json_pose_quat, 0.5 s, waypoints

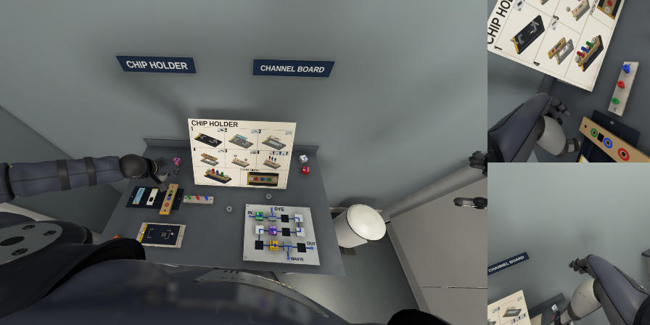R 377 -392 411, 51 72 -47, 86 -47 22, 96, tips 15 -12 123, 21 106 124, 4 106 125, -13 107 122, -28 104 102. L 400 394 84, -7 26 -96, -93 34 16, 28, tips 15 -17 124, 15 -77 126, 6 -44 74, -10 -40 66, -22 -39 60. Base. Head 12 54. Camera 120 15 699, 57 12 -81, 21 -98 0
{"right": {"position": [0.377, -0.392, 0.411], "rotation": [0.176, -0.708, -0.485, -0.483], "gripper": 0.096, "thumb": [0.015, -0.012, 0.123], "index": [0.021, 0.106, 0.124], "middle": [0.004, 0.106, 0.125], "ring": [-0.013, 0.107, 0.122], "little": [-0.028, 0.104, 0.102]}, "left": {"position": [0.400, 0.394, 0.084], "rotation": [0.045, -0.559, 0.818, 0.128], "gripper": 0.028, "thumb": [0.015, -0.017, 0.124], "index": [0.015, -0.077, 0.126], "middle": [0.006, -0.044, 0.074], "ring": [-0.010, -0.040, 0.066], "little": [-0.022, -0.039, 0.060]}, "base": [0.000, 0.000, 0.000], "head": [0.210, 0.951]}

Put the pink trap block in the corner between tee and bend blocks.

{"right": {"position": [0.378, -0.392, 0.411]}, "left": {"position": [0.503, 0.441, 0.081], "rotation": [0.109, -0.643, 0.747, 0.129], "gripper": 0.029, "thumb": [0.015, -0.016, 0.124], "little": [-0.021, -0.039, 0.060]}, "base": [0.000, 0.000, 0.001], "head": [0.204, 0.934]}
